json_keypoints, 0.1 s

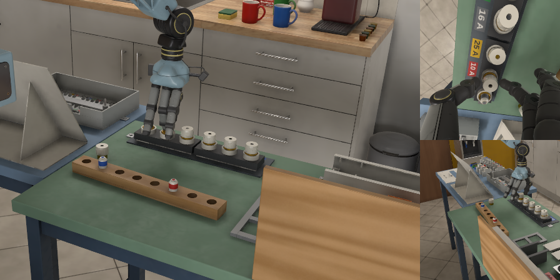R 857 60 83, -5 -2 -100, -96 -29 5, 40, tips 0 -32 176, 30 100 174, 0 31 178, -30 105 173. Camera -409 -792 742, 79 45 -43, 51 -86 5
{"arm": {"points": [862.9, 61.9, 202.6, 885.7, 68.6, 81.2, 828.8, 51.3, 84.2], "thumb": [0.0, -32.3, 176.0], "index": [30.3, 99.7, 173.8], "middle": [0.0, 30.6, 177.9], "ring": [-30.3, 104.6, 172.5]}}

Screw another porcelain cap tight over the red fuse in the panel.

{"arm": {"points": [861.5, 68.9, 205.3, 880.9, 80.0, 83.6, 829.7, 49.3, 87.4], "thumb": [0.0, -32.0, 175.9], "index": [30.3, 115.7, 163.7], "middle": [0.0, 30.9, 178.1], "ring": [-30.3, 117.6, 162.5]}}
